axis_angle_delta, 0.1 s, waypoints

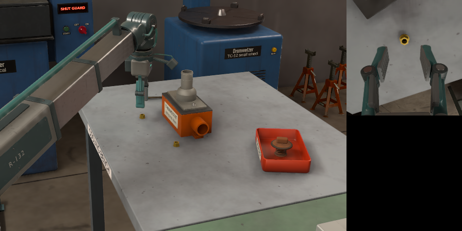R 590 561 60, 0 0 -100, -45 -90 0, 46. Base. Camera 197 -816 635, 31 86 -40, 94 -33 2

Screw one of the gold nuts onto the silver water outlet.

position: 0.0 0.0 -2.5; rotation: 0.51 0.38 0.77 0.4; gripper: 2.6
base: 0.0 0.0 0.0
